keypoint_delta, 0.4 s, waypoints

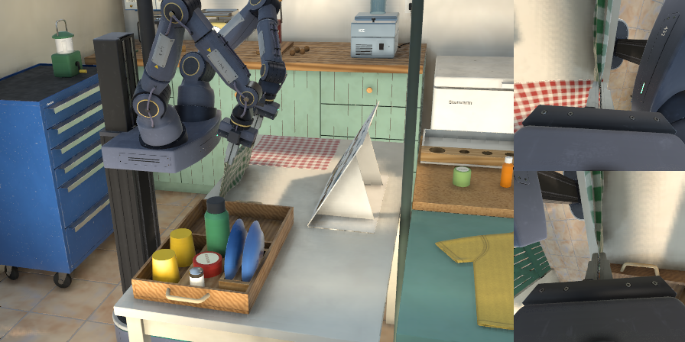R -113 696 1776, -32 94 9, 90 33 -26, 3. L -38 696 2042, -32 94 10, -90 -34 26, 3. Base. Camera 844, -2 38 92, 100 4 0

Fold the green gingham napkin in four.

R579549477462477511467489509 L579549477462477511467488509 B500500500
